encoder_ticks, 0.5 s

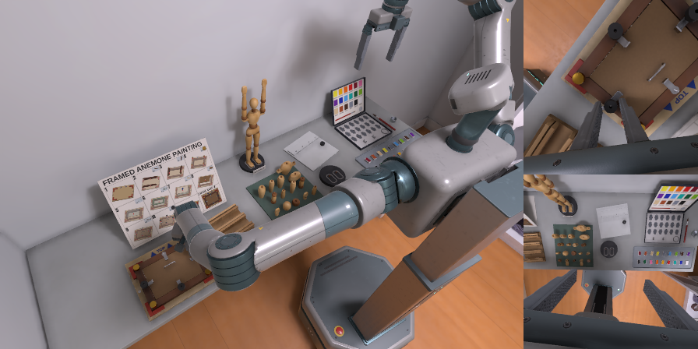R joints 138 18 -93 93 -43 99 -102, 442 -22 601, 0 0 -100, 0 -100 0, 128. L joints 53 99 -86 99 91 -57 146, 326 703 53, 0 0 -100, 55 83 0, 33. Torso joints 689. Base. Camera -229 780 1132, 56 -33 -76, -46 -89 5
3620,2255,994,3112,1556,3175,889,128,2648,3176,1071,3174,3081,1401,3711,33,689,0,0,2048

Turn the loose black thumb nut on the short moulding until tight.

3620,2255,994,3112,1556,3175,889,128,2645,3176,1073,3177,3078,1402,3789,0,689,0,0,2048
